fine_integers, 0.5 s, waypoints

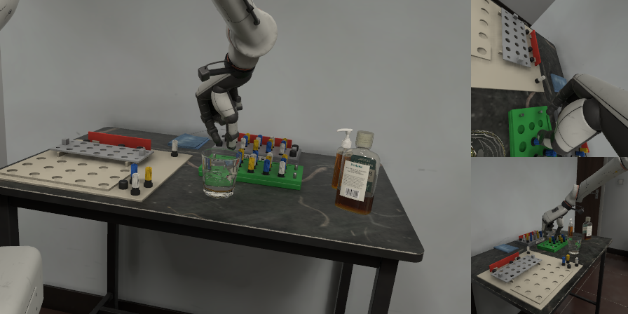R 695 -419 836, 13 -26 -96, 91 41 1, 21, tips 21 36 177, 21 96 179, 9 62 104, -14 58 92, -30 56 83. Base. Camera -288 -203 1078, 93 -24 -27, -22 -97 9
69495,-41852,83580,15705,24146,-2173,2145,2077,3635,17678,2105,9620,17873,889,6199,10413,-1406,5798,9181,-3034,5603,8301,0,0,0

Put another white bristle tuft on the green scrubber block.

79896,-32152,83018,15577,24177,-2381,2141,2094,3556,17680,2106,9602,17772,851,6198,10513,-1409,5752,9298,-3009,5612,8435,0,0,-2
